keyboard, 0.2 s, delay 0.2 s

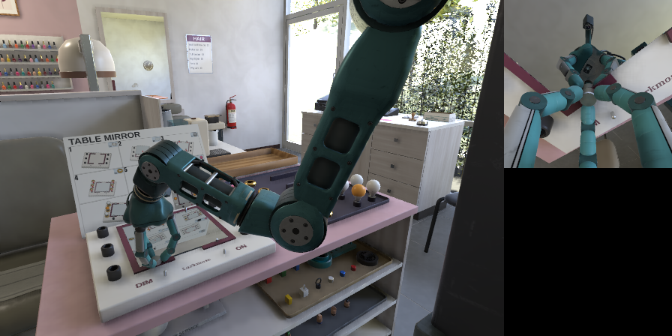R -222 376 546, 0 100 0, 79 0 -62, 17, tips 0 -16 152, 15 9 152, -14 8 153. Base. Camera 427, -1 30 95, 100 2 0

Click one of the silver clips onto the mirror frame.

> r1 x15 thumb 0 1 -1 index -1 -1 -1
